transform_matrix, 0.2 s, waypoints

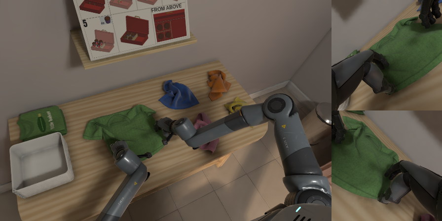R 614 -83 810, -1 0 -100, 99 12 -1, 59, tips 17 9 124, 27 84 125, 6 85 125, -16 85 121. L 589 126 804, 1 0 -100, -100 0 -1, 59, tips 17 -9 123, 27 -85 125, 6 -85 125, -16 -85 121. Base. Camera 175 228 1757, 48 -33 -81, -45 -89 10
right matrix: -0.122 0.992 -0.012 0.614 0.993 0.122 0.001 -0.083 0.002 -0.012 -1.000 0.810; gripper: 0.059; thumb: 0.017 0.009 0.124; index: 0.027 0.084 0.125; middle: 0.006 0.085 0.125; ring: -0.016 0.085 0.121
left matrix: -0.003 -1.000 0.009 0.589 -1.000 0.003 -0.001 0.126 0.001 -0.009 -1.000 0.804; gripper: 0.059; thumb: 0.017 -0.009 0.123; index: 0.027 -0.085 0.125; middle: 0.006 -0.085 0.125; ring: -0.016 -0.085 0.121
base: 0.000 0.000 0.000

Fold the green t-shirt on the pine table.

right matrix: -0.115 0.993 -0.009 0.614 0.993 0.115 0.004 -0.083 0.005 -0.009 -1.000 0.805; middle: 0.006 0.084 0.125; ring: -0.016 0.084 0.121
left matrix: -0.003 -1.000 0.009 0.589 -1.000 0.003 -0.001 0.126 0.001 -0.009 -1.000 0.800; gripper: 0.060; index: 0.027 -0.084 0.125; middle: 0.006 -0.084 0.125; ring: -0.016 -0.084 0.121
